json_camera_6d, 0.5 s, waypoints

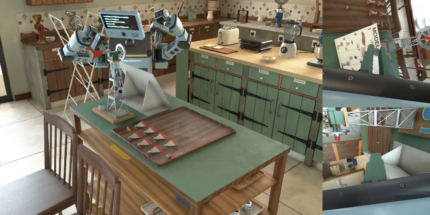R -355 -350 1970, 52 73 -45, -50 68 54, 0. L -24 -406 1936, -13 91 -39, -89 -28 -35, 12. Base. Camera 1692, -1 -92 -40
{"right": {"position": [-0.355, -0.350, 1.970], "rotation": [-0.696, 0.057, -0.715, -0.497, 0.681, 0.538], "gripper": 0.000}, "left": {"position": [-0.024, -0.406, 1.936], "rotation": [0.428, -0.298, -0.853, -0.894, -0.278, -0.351], "gripper": 0.012}, "base": [0.000, 0.000, 0.000]}

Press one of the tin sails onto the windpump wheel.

{"right": {"position": [-0.354, -0.349, 1.970], "rotation": [-0.696, 0.057, -0.715, -0.497, 0.681, 0.538], "gripper": 0.000}, "left": {"position": [-0.024, -0.406, 1.936], "rotation": [0.428, -0.298, -0.853, -0.894, -0.278, -0.352], "gripper": 0.000}, "base": [0.006, -0.007, 0.033]}
